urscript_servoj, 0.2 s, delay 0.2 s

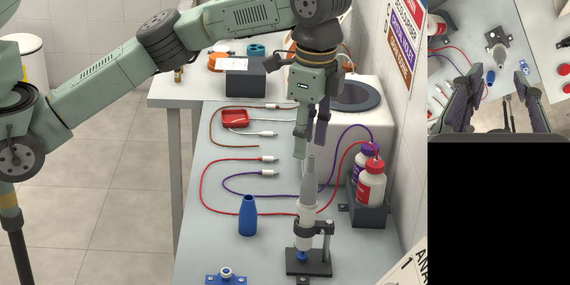R joints -32 118 76 62 69 114 163, 783 -40 269, -1 -1 -100, -36 -93 1, 46. Torso joints 581. Base. Camera 769 -941 824, -13 84 -53, 99 16 0
servoj([-0.5590, 2.0661, 1.3352, 1.0885, 1.1960, 1.9844, 2.8409])
rq_move(158)
set_torso([0.581])
set_base([0.000, 0.000, 0.0000])

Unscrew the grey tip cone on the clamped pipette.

servoj([-0.5841, 1.9718, 1.3595, 1.2129, 1.2503, 1.8908, 2.9008])
set_base([0.000, 0.000, -0.0002])
